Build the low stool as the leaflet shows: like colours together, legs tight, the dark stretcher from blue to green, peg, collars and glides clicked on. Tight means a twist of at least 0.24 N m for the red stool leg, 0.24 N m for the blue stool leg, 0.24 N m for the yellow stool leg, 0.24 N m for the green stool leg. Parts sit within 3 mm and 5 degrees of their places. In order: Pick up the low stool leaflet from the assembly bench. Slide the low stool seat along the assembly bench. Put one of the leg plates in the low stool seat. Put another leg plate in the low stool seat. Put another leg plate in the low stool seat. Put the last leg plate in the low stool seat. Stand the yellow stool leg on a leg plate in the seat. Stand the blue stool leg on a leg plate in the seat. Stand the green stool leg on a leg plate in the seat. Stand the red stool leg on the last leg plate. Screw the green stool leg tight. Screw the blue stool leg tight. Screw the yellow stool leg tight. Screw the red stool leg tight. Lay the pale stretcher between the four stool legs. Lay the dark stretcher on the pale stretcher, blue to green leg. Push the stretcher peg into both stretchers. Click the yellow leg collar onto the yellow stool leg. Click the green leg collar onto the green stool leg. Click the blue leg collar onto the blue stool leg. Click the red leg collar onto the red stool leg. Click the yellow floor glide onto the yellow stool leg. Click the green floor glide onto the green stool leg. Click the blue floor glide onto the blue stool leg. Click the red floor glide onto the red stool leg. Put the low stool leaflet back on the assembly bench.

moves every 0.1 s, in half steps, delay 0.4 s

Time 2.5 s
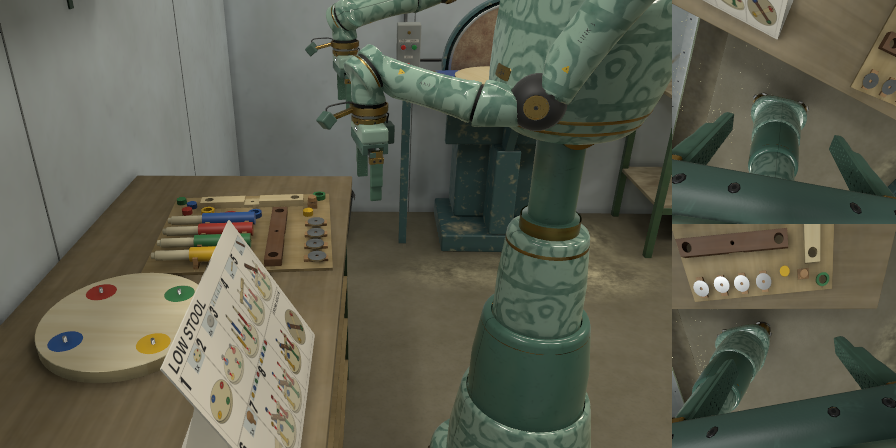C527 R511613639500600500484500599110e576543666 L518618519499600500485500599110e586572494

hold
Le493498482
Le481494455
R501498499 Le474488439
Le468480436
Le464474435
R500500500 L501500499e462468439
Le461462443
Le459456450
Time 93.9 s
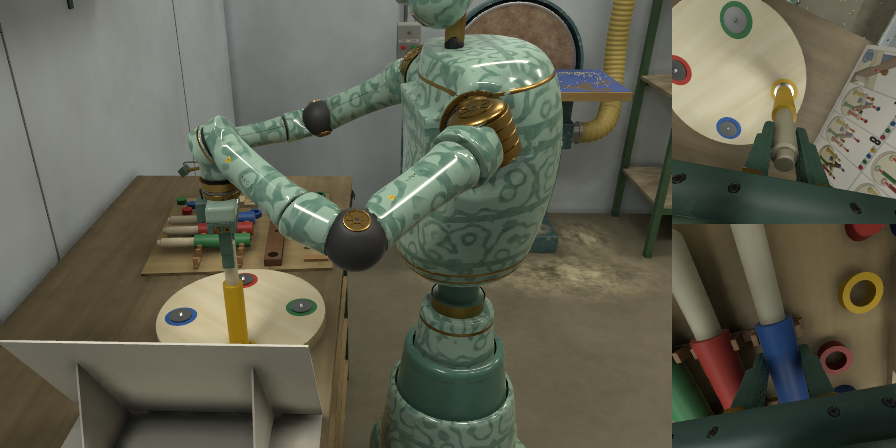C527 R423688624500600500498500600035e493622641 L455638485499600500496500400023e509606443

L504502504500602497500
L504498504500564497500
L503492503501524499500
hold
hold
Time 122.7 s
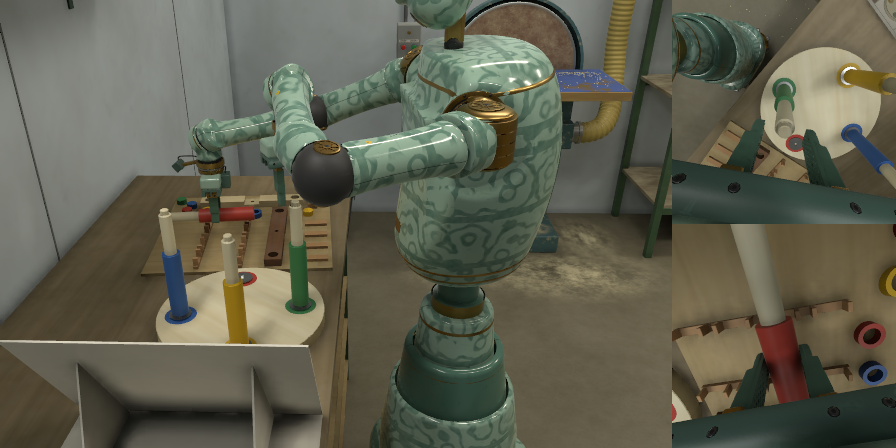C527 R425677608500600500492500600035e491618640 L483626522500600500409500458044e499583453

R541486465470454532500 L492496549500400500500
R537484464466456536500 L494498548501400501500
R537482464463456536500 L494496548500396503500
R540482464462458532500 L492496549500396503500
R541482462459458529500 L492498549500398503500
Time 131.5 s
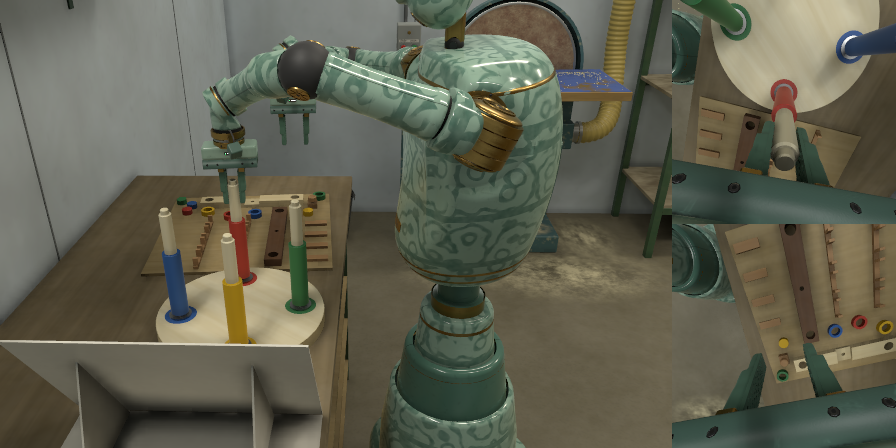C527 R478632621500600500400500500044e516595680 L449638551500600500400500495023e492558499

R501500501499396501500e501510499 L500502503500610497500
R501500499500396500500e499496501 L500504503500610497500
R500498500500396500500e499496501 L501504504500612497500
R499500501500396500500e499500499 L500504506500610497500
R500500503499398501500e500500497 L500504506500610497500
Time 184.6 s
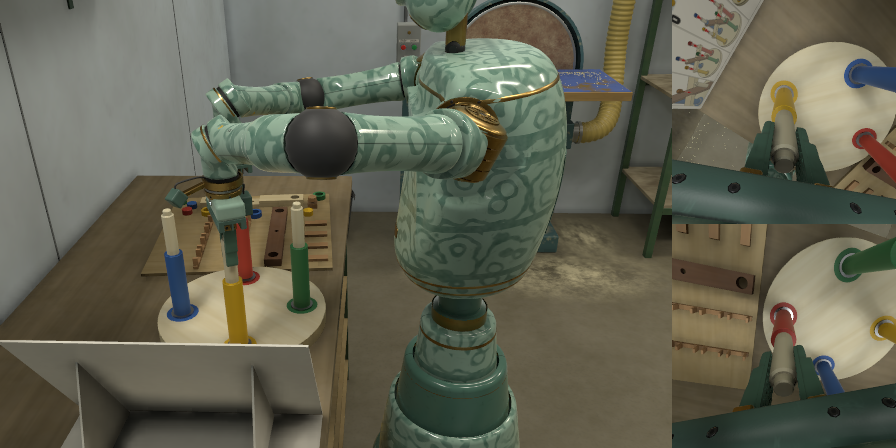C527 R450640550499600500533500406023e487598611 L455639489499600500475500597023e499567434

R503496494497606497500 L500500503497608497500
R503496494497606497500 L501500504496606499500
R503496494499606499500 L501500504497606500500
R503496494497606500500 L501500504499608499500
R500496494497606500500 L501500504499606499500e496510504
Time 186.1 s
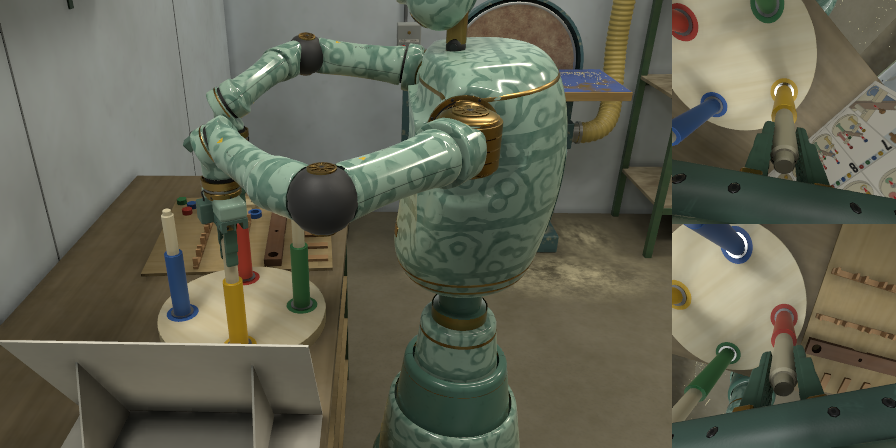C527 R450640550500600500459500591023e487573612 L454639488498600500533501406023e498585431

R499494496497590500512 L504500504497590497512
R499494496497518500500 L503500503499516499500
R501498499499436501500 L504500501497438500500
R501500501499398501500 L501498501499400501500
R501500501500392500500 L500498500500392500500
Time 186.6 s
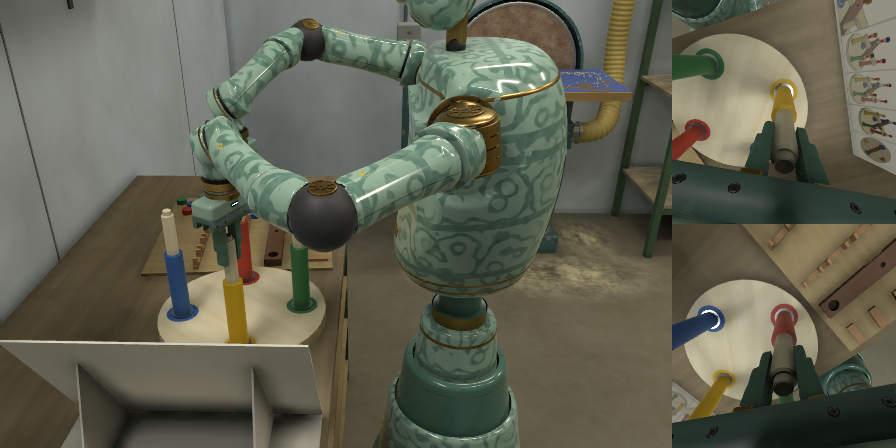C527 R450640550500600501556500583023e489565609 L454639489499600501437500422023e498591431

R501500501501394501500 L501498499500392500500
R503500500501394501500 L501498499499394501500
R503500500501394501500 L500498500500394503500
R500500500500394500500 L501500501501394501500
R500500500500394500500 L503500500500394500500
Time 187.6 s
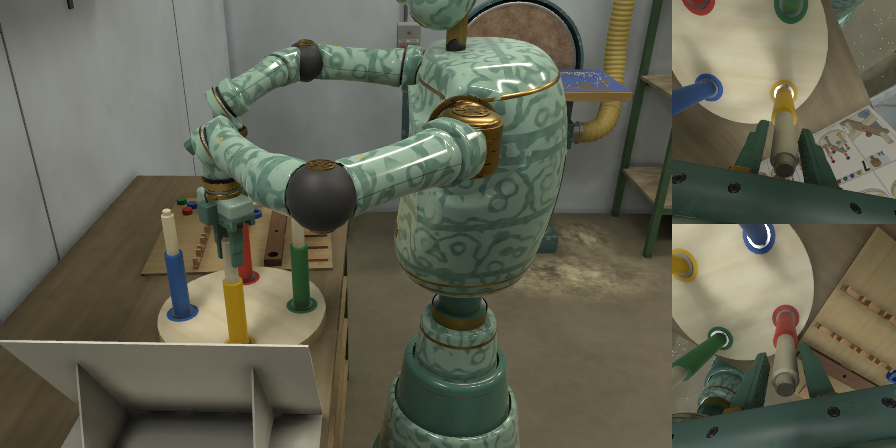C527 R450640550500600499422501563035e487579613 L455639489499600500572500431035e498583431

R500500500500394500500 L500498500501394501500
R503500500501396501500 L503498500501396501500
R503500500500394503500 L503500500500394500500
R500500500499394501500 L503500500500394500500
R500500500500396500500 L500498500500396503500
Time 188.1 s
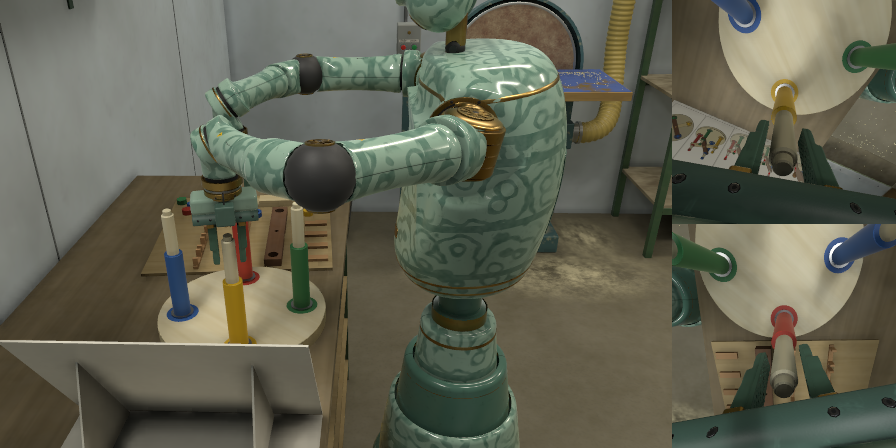C527 R450640550500600499406500466035e486587613 L455639489499600499597501526035e498576432

R503500500501394501500 L500498500500394503500
R503500500500394503500 L503498500501394501500
R500500500500394500500 L503498500501394501500
R500500500501394501500 L500500500500394500500
R501500501501394501500 L500500500501394501500e500468514
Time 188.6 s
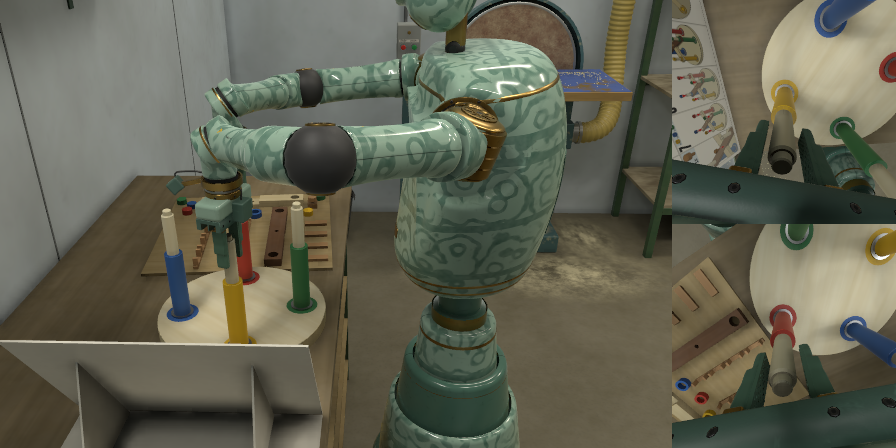C527 R450640550500600499469500405035e487595612 L455639489499600500539501592035e498571433

R501500501500392500500 L500498500500392503500
R503500500500394500500e507534485 L501498499500394503500
R500500500499396501500 L501498499501396501500
R501500499499402501500 L500498500501402501500
R501498499501440501500 L500498500500440500500
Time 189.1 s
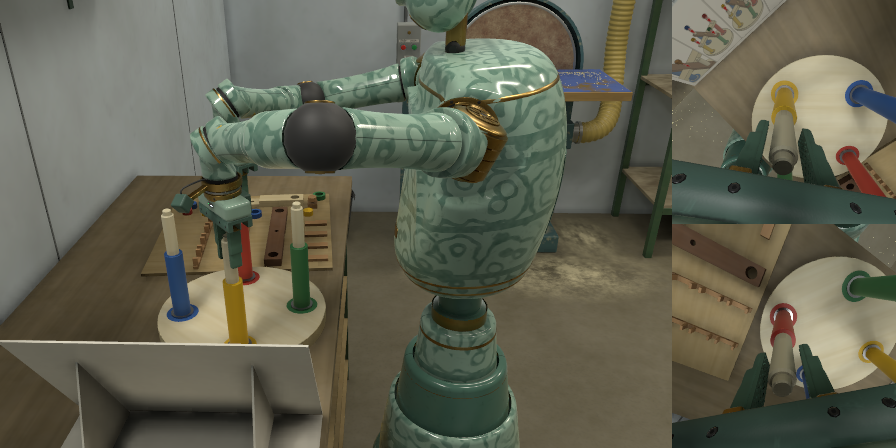C527 R450640550500600500572500431035e488602610 L455639489500600500434500575035e498564435

R501498501501480501500 L501498501500480500500
hold
hold
R500500500500546500481 L501500501500546500481
R500500500499592499500 L503500500499592499500
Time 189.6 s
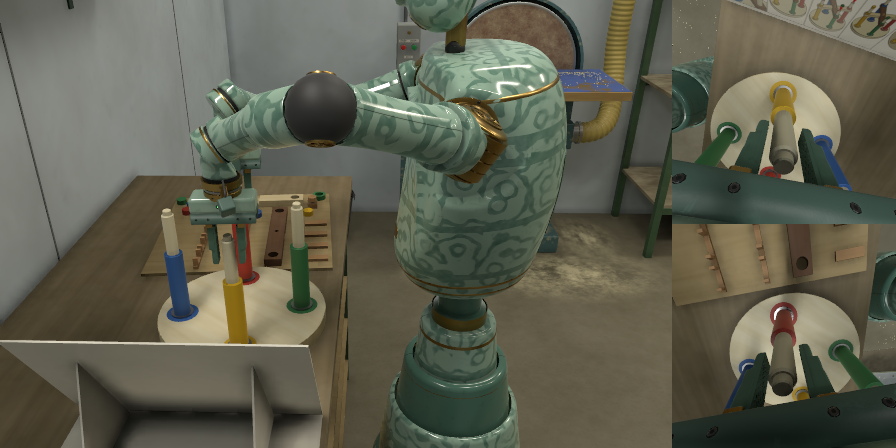C527 R450640550499600499599501511035e489609606 L455639489500600500400500498035e499557439

R500498500499606499500e493474513 L501500499499606499500
R503498500499608499500 L501500499500608497500
R503498500499606499500 L500500500500606497500
R503498500499606499490 L500500500500606497490
R501498499499608499500 L500500500500608497500
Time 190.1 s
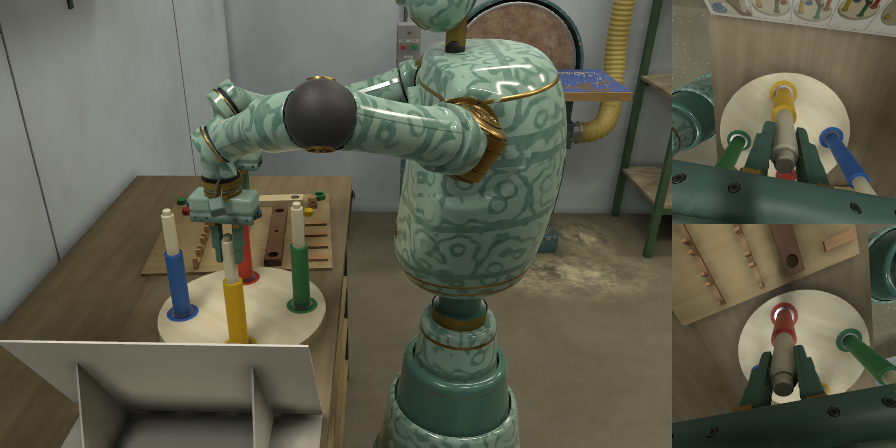C527 R450640550499600500598501479024e489607608 L455639489499600500404499529023e498559437

R503498497499606499500 L501500501499608499500
R503498497499606499500e497476506 L501500501499606499500
R503498497497606497500 L501500501499606499500
R504496496497606497500 L500500503497606497500
R504496496496604499500 L500500503497604497500
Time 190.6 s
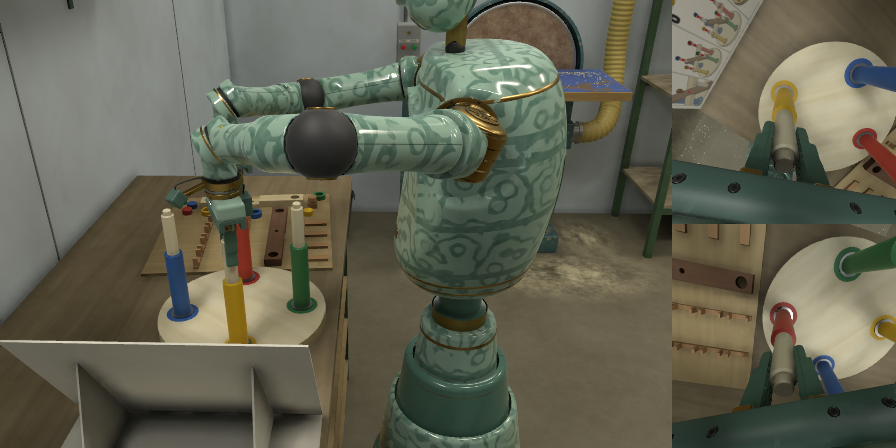C527 R450640550499600500532500405024e487599611 L455639489499600500476500597023e499567434

R503496494496606499500 L500500503499606499500
R503496494496608499500 L501500504499608499500
R503496494497606500500 L501500504499608499500
R503496494497604500500 L501500504499606499500e497516500
R501496493497606500500 L501500504499606499500
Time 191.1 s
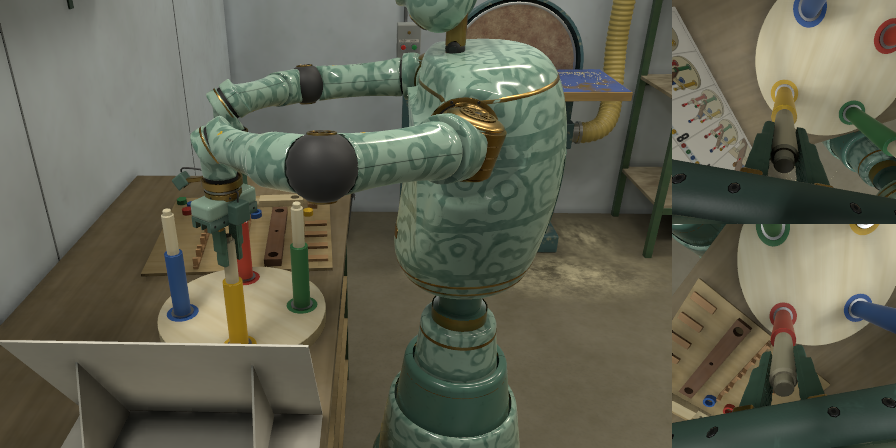C527 R450640551499600500437500422024e486591613 L455639489499600500569500572023e498574432

R500496494497608500500 L503500506499608499500
R500496494497608500500 L503500506500608497500
R500496494499606501500 L503500506500608497500
R500496494499606501500 L504500504500608497500
R500496494499606501500 L504500504500606497500
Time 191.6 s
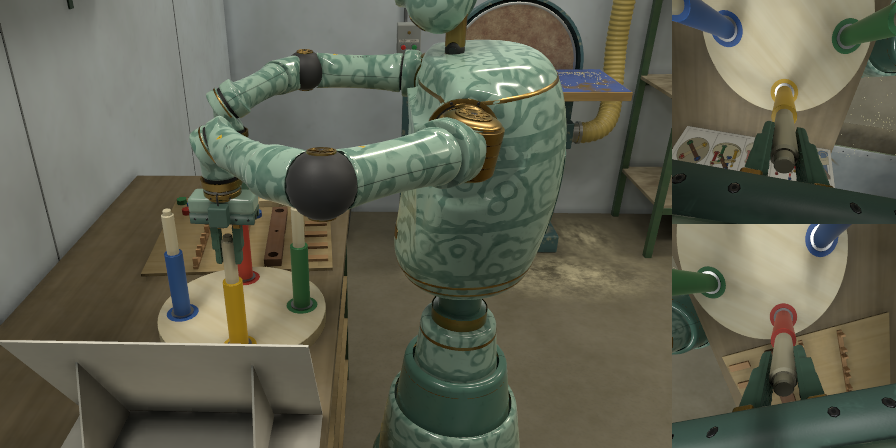C527 R450640551500600500401499513024e486583614 L454639488499600500598501479023e498580431

R499494496499606501500 L504500504500606497500
R499494496497608500500 L504500504500608497500e496514507
R499494496497606500500 L504500504497608497500
R499494496497606500500 L504500504497608497500
R499494496497606500500 L504500504497606497500
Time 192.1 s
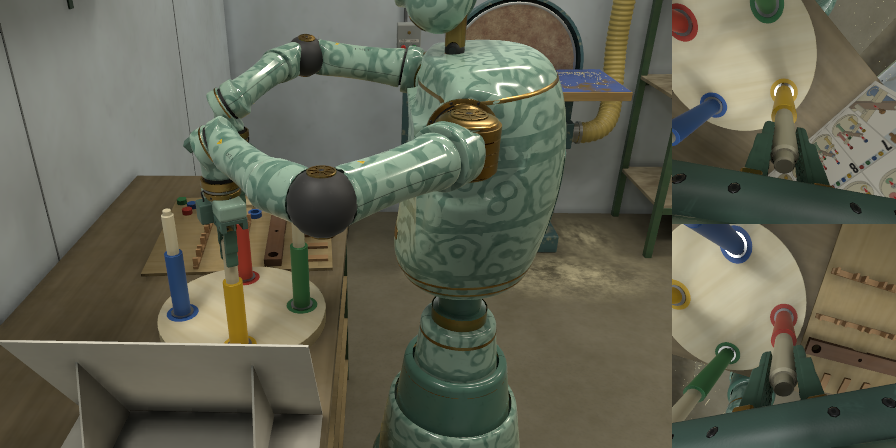C527 R450640551499600500450499587024e487574612 L454639488499600500542501409023e498586431

R499494496499592501512 L504500504499592499512
R499494496499516501500 L503500503499516499500
R500494497499436501500 L503500503497436500500
R501500501500398500500 L501498501499400501500
R501500501501392501500 L501498501501394501500
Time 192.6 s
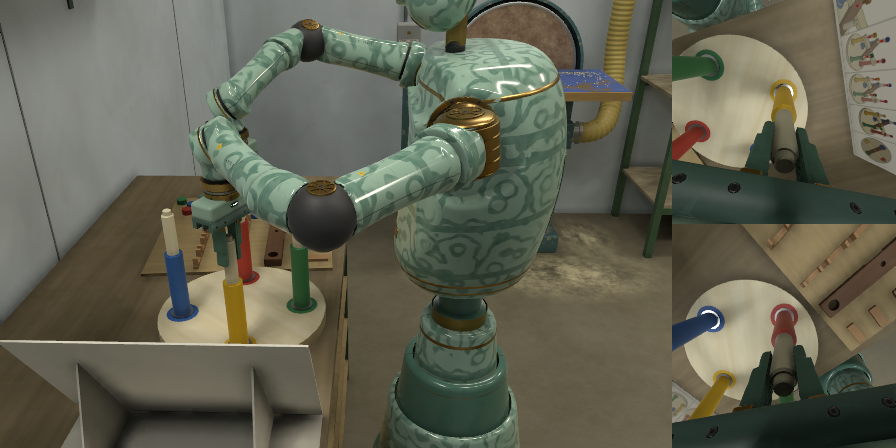C527 R450640550500600500557500582024e489565609 L454639489499600500436500423023e498592431

R500500500501392501500 L501498499501392501500
R501500499501394501500 L501500499500392500500
R501500501501394501500 L500500500500394500500
R501500501501394501500 L500498500499394501500
R500500500501394501500 L501498499499392501500
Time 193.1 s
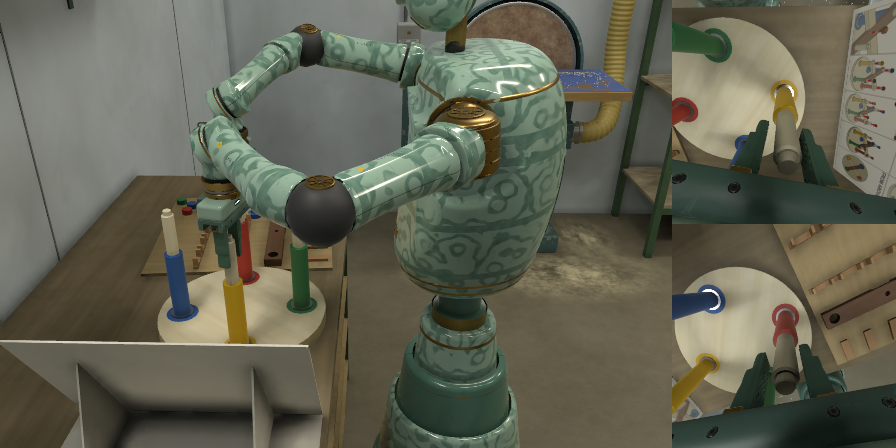C527 R450640550499600500513500599036e488570611 L455639489499600500478500402035e498589431

R501500499501394501500 L503498500500394500500
R503500500500394500500 L500498500500394500500
R501500501501394501500 L500498500499392501500
R500500500501394501500 L501500501500394503500e500476503
R501500499501394501500 L501500501501394501500
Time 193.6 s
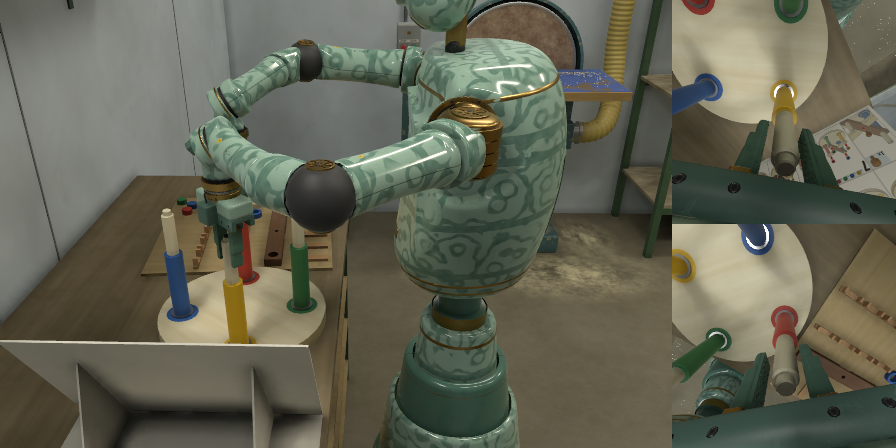C527 R450640550499600500422499563036e487579613 L455639489499600500572500431035e498583431

R501500499501394501500 L501498499501394501500
R501500501501392501500 L501498499500394500500
R501500501501394501500 L501498501500394500500
R501500501501394501500 L500498500500394500500
R500500500501394501500 L501500499501394501500
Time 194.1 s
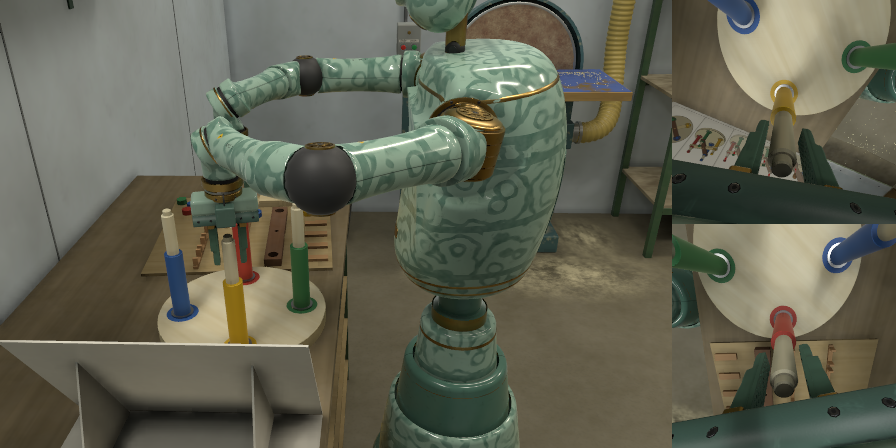C527 R450640550499600499403499477036e486588613 L455640489499600500599501515035e498577432

R501500499501394501500 L501500499500394503500e500472508
R503500500500392500500 L501498501499392501500
R501500501500394500500 L501498501500394500500
R501500501501396501500 L500500500501394501500
R501500499501394501500 L501498499501394501500
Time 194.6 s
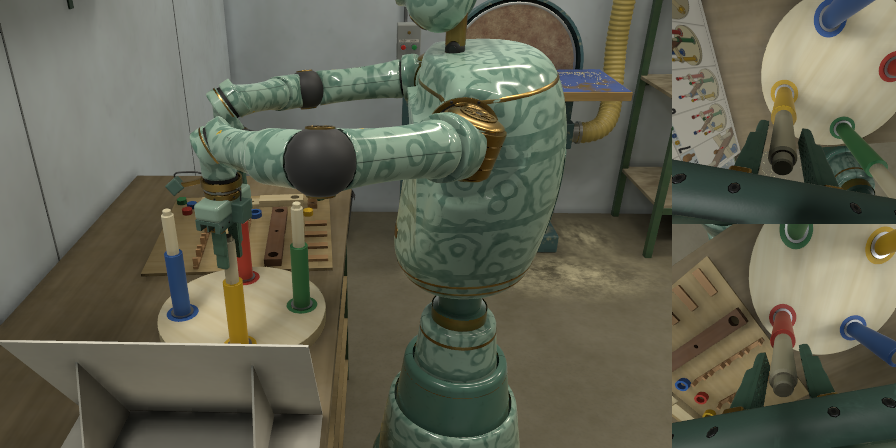C527 R450640550499600499478499402036e487596612 L455640489499600500530500595035e498572433

R501500499501394501500 L501498499501396501500
R501500501500394500500 L501498499499394501500
R501500501500392500500 L501498501499392501500
R501500499501402501500e509530483 L501498501501402501500
R501500499501440501500 L500498500501440501500
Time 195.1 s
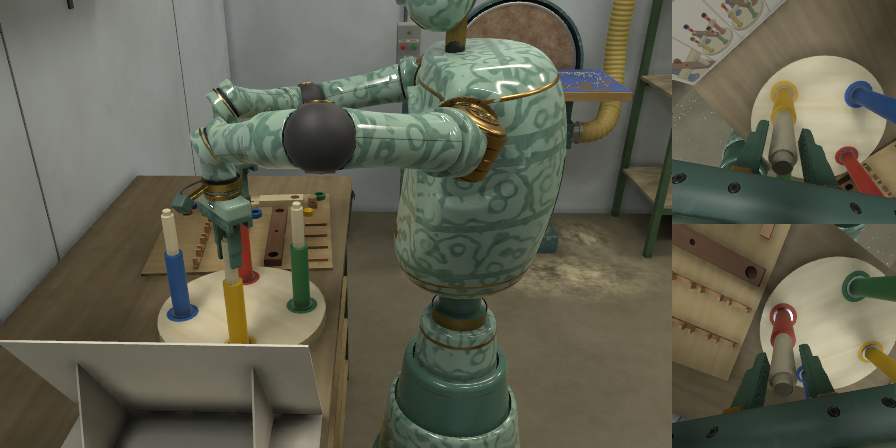C527 R450640550500600500565500424036e488603610 L455640489499600500442500581035e498564435

R501500499500480500500 L501498499500480500500
hold
hold
R501498501500546500481 L501500501500546500481
R501498501500592500500 L501500501500592500500
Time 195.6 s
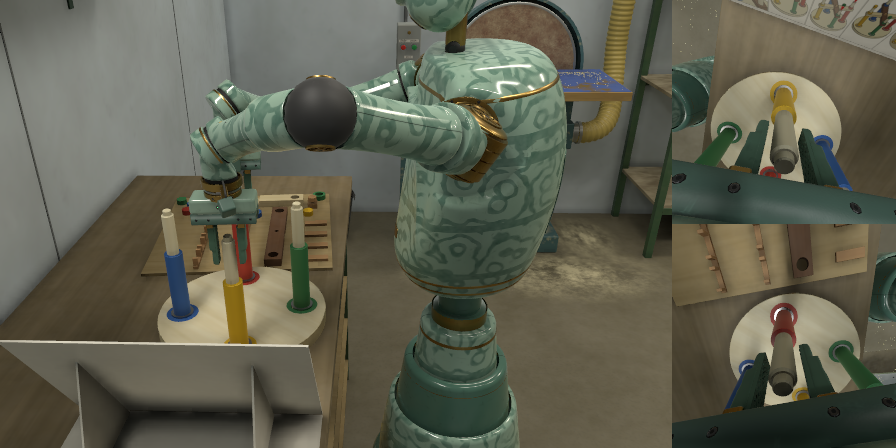C527 R450640550499600500599501511036e490610606 L455640489500600500400500498035e498558438

R500498500500608500500 L501500501500606500500
R501498499500606500500 L501500501501606499500
R503498500500606500500e494476511 L501500501500608497500e499522490
R503498500500608500490 L501500501500608497490
R504498499499608499500 L501500501500608497500
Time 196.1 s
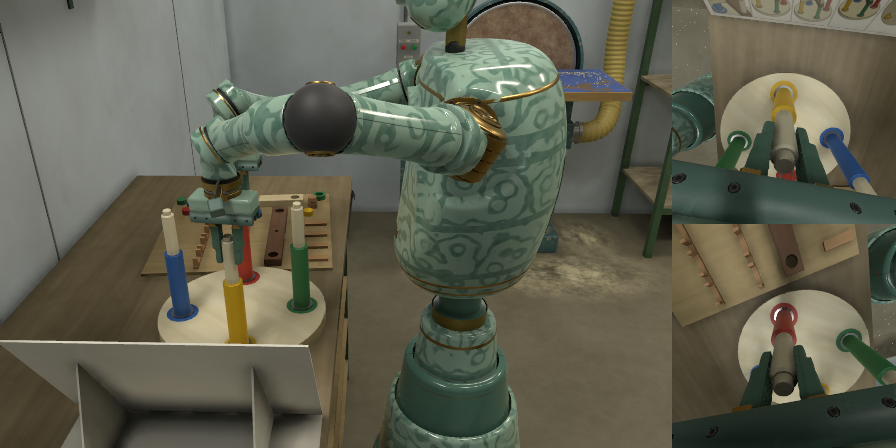C527 R450640550499600500598500478024e489607608 L455639489499600500405499530023e498561437

R503498497499606499500 L501500501500608497500
R503498497499606499500 L501500501500606497500
R503498497499608499500 L501500501500606497500
R504496496499606499500 L501500501500606497500
R504496496499606499500 L501500501500608497500
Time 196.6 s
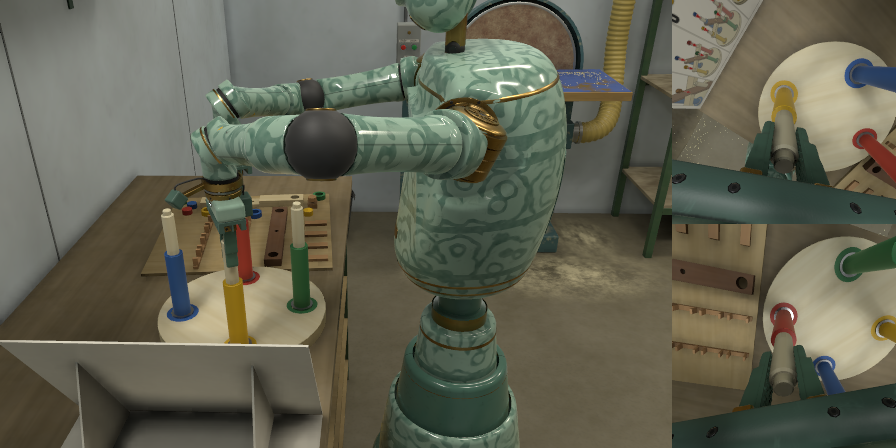C527 R450640550499600500532500405024e487599611 L455639489499600500475499597023e498568434

R503496494499604499500 L503500503499606499500
R503496494497606500500 L501500504499608499500
R503496494497606500500 L501500504500606497500
R501496493497608500500 L503500503500608497500e496512504
R501496493497606500500e500476497 L503500503500606497500
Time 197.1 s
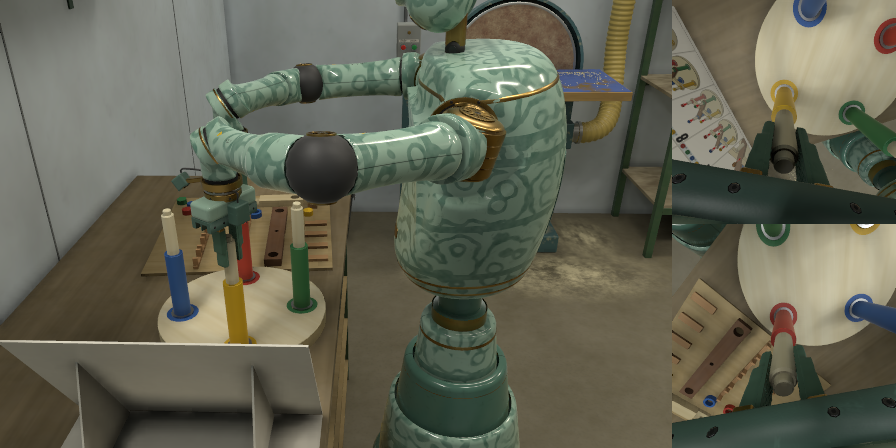C527 R450640551499600501437500422024e486590613 L455639489500600501569500572023e498575432

R501496493497606500500 L503500503500606497500
R501496493497606500500 L503500503500608497500
R499496493497608500500 L504500504500608497500
R499496493497606500500 L504500504500606497500
R499496493497606500500 L504500504500606497500
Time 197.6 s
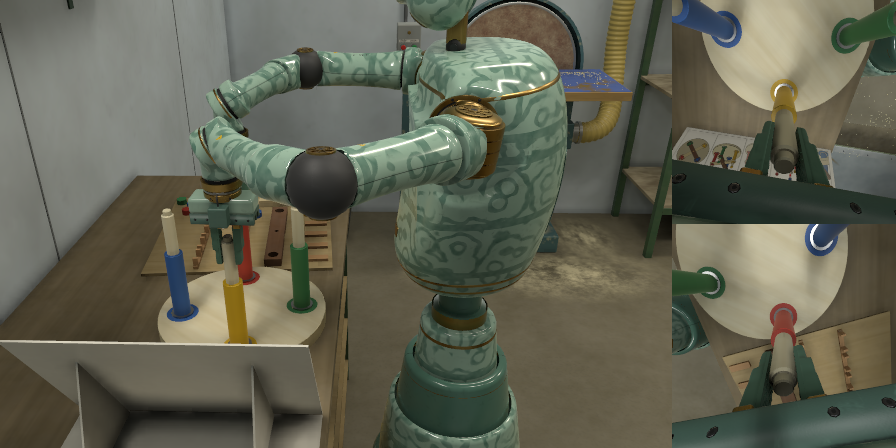C527 R450641551500600501401500513024e486582613 L455639489500600500598500479023e498580431

R500494494497606500500 L501500504500606497500
R500494494497606500500 L503500503497608497500
R500494494497604500500 L503500503497608497500
R500494494497606500500 L503500503497608497500
R499494496497608500500 L503500503499606499500
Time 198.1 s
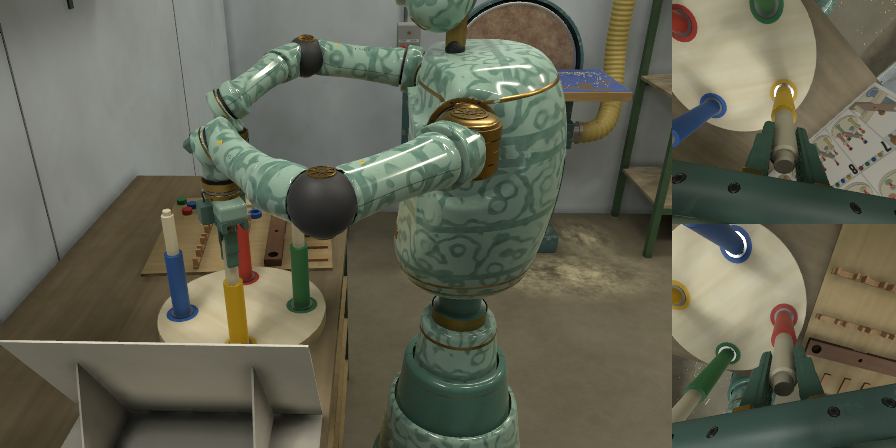C527 R450641551500600500459500591024e487574612 L455639488499600500534500406023e498586431

R500494497497592500512 L503500503499592499512
R500494497499514501500 L503500503499516499500
R501496499500436500500e497514506 L503500503497436500500
R501500501500400500500 L501498501499400501500e499470499
R500500500500394500500 L500498500500394500500
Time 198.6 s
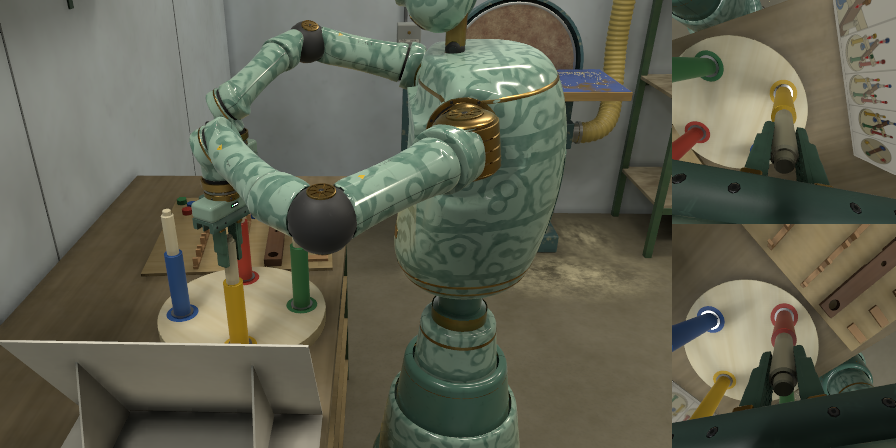C527 R450641550500600500548500588024e488566609 L455639488499600500445500417023e498593431

R501498499500394500500 L500498500500394500500
R503500500501394501500 L503500500499396501500
R501500501500394503500 L500498500499394501500
R501500501500394500500 L500498500500392503500
R500500500501394501500 L501498501499394501500
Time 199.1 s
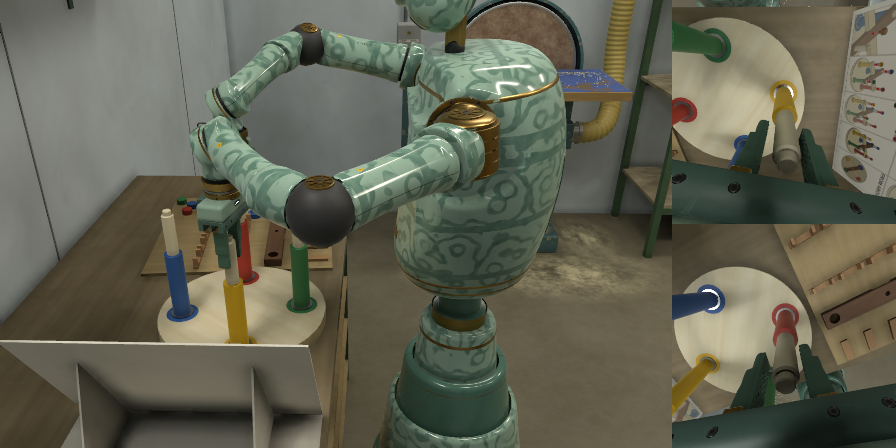C527 R450640550500600500513500599036e488569610 L455639489500600499479499402035e498589431

R500500500501394501500 L503500500500394500500
R501500501501394501500 L501500499501394501500
R503500500500396500500 L501498499499396501500
R501500499500396500500 L500498500499396501500
R500500500501394501500 L501500501500394500500
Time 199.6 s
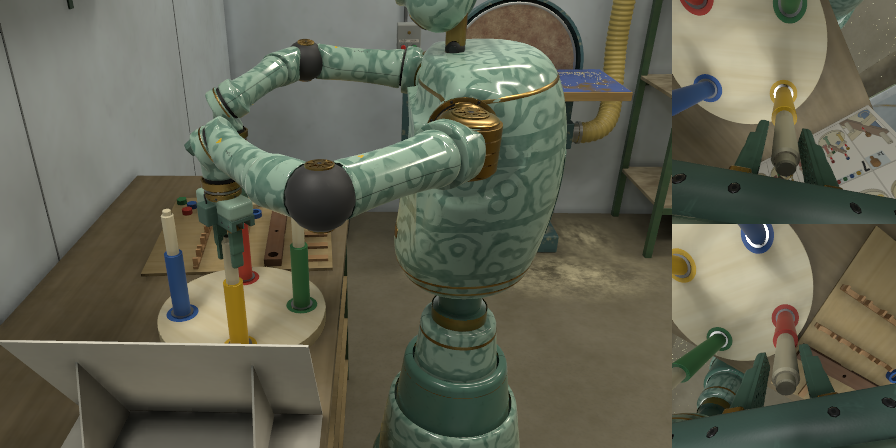C527 R450640550500600500429500571036e487579613 L455640489500600499565500424035e498583431

R501500501501394501500 L501500501500394500500
R503500500501394501500 L500498500499394501500e500470506
R501500499500394500500 L500498500500394503500
R500500500500394500500 L501498499501394501500
R501500501500394503500 L501500499500394500500
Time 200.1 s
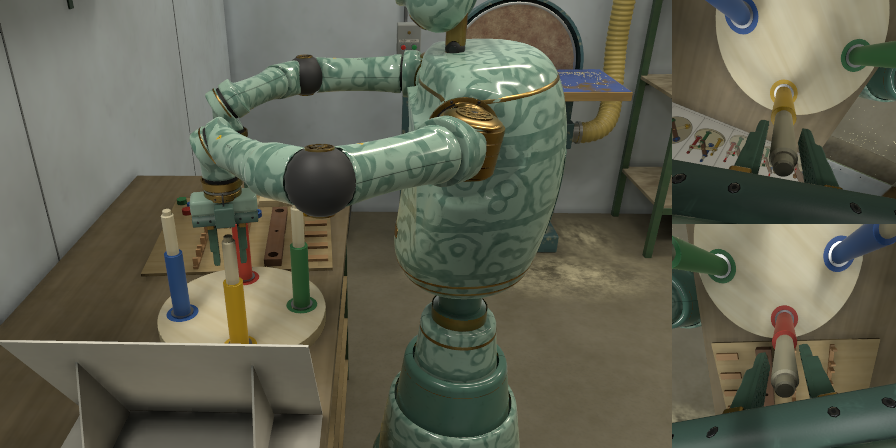C527 R450640550500600500405500468036e486587613 L455640489500600500597500524035e498578432

R500500500500394503500 L500498500500394500500
R501500501501394501500 L501498501500394503500
R503500500500394500500 L503498500500394503500
R501500499500394500500 L501498499500394500500
R500500500501394501500 L500498500500394500500
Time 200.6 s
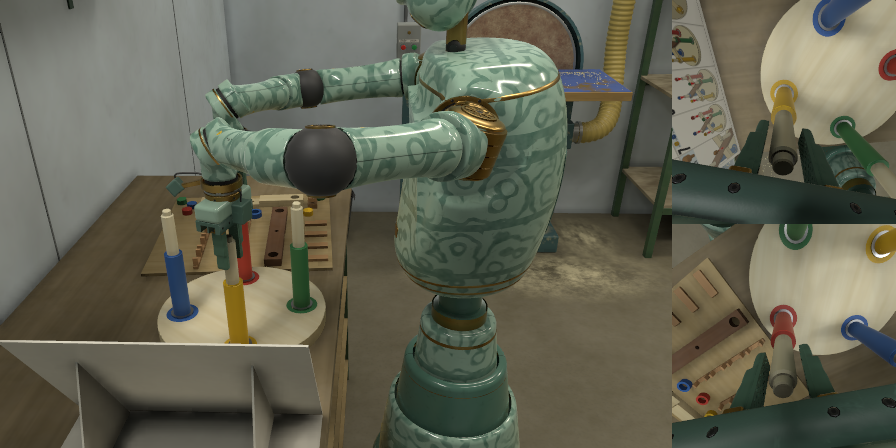C527 R450640550500600500478500403036e487595612 L455640489500600500531500595035e498571433

R500500500501394501500 L500498500500394503500e501468513
R503500500500394500500 L500498500500394503500
R503500500500392500500e507534485 L501498499501392501500
R500500500501402501500 L500498500500402500500
R500500500501440501500 L501498501500440500500
